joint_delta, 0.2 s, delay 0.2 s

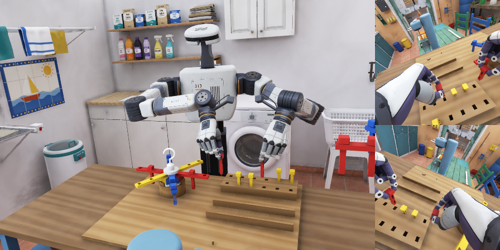R joints 84 15 -82 93 47 -81 100, 614 65 152, 9 33 -94, 96 -26 0, 6, tips 15 31 124, 16 60 125, 7 44 68, -9 40 60, -21 40 54. L joints 64 44 -47 85 74 -71 22, 654 210 155, -9 -33 -94, -97 26 0, 5, tips 15 -32 124, 16 -60 126, 7 -44 67, -10 -40 60, -21 -40 54. Torso joints 721. Base. Camera 1635 104 570, -95 -14 -28, -12 99 -8

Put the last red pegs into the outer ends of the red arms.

R543662544607587490432494t501514496i502487496m500500495r500501496l500501497 L568400459497447467599495t502486496i502513495m500500496r500499498l500499498 T496 B500500500
